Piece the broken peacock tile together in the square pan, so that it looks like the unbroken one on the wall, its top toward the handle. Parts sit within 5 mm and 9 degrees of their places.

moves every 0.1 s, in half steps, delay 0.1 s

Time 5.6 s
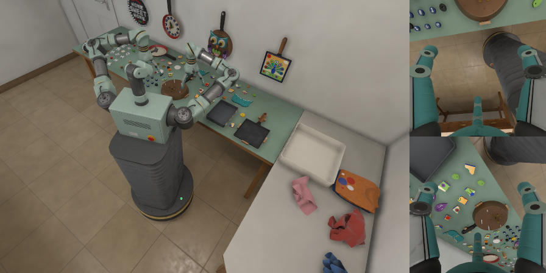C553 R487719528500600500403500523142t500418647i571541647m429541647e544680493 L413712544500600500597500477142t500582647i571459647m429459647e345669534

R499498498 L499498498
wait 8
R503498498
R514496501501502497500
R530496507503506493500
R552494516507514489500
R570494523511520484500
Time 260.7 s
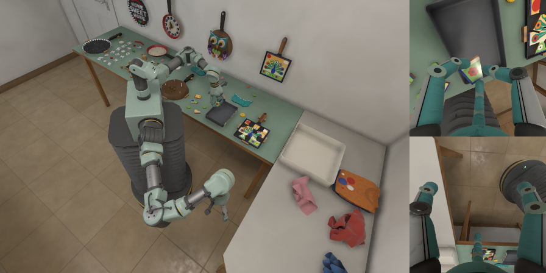C553 R524732329500600500452500588142t500418647i571541647m429541647e464703307 L537752512523597490589475461033t500518643i526492646m474490646e481698574

L596498381499516498500
L596498384499516498500
L597502385498516497500
L593510388498516497500
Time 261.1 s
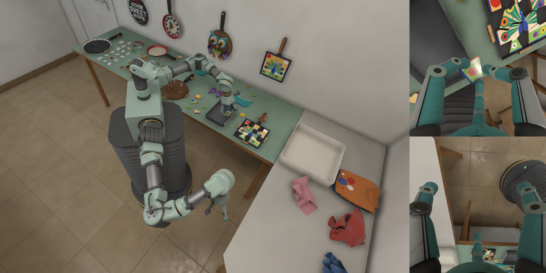C553 R524732329500600500452500588142t500418647i571541647m429541647e464703307 L556752490521597487584475453033t500518643i526492646m474490646e500698553

L581534402500514496500
L565560421500514496500
L541578452500514496500i485502494
L523580477498512497500
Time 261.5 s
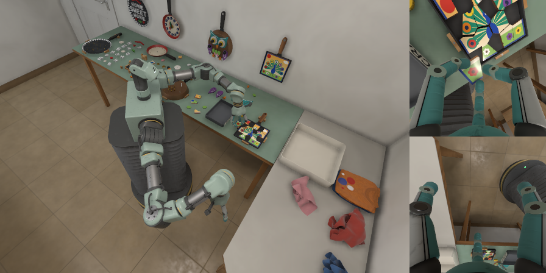C553 R524732329500600500452500588142t500418647i571541647m429541647e464703307 L571758471521597485579474445033t500518643i526492646m474490646e510701532

L509566495499510498500
L500548500499506498500m515503495
L497526502
hold
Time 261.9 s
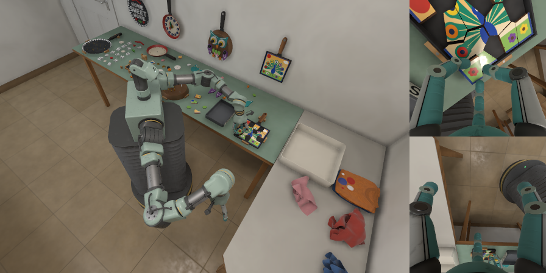C553 R524732329500600500452500588142t500418647i571541647m429541647e464703307 L575772467521596483575473440033t500518643i526492646m474490646e511710527

hold
hold
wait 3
L495496503
hold
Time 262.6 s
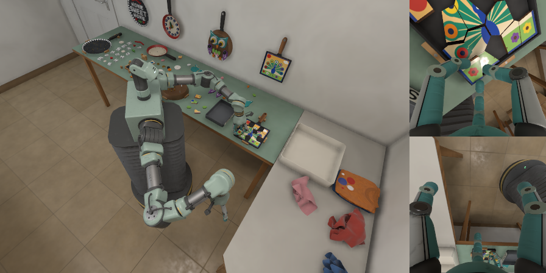C553 R524732329500600500452500588142t500418647i571541647m429541647e464703307 L575773467521596483575473440033t500518643i526492646m473490646e511710527

hold
hold
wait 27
L498496501503498510500
L500496500507496519500
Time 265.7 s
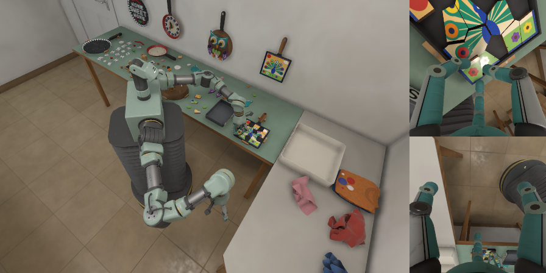C553 R524732329500600500452500588142t500418647i571541647m429541647e464703307 L574772468521596483575473440033t500518643i526492646m473490646e511710527

L501496497508496525500
L501496497509496527500
L501494497509496527500
L499494498511494526500
